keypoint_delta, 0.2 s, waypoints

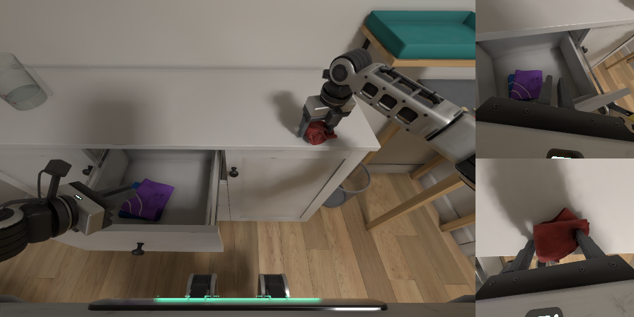R 234 429 412, 0 100 9, 98 -1 18, 80. L -264 425 208, 36 67 65, 87 0 -49, 12. Base. Head 0 54. Camera 1252, 0 81 58, 100 0 0

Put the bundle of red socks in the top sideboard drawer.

R500502500500498501492502499 L500501501 B500500500 E503497
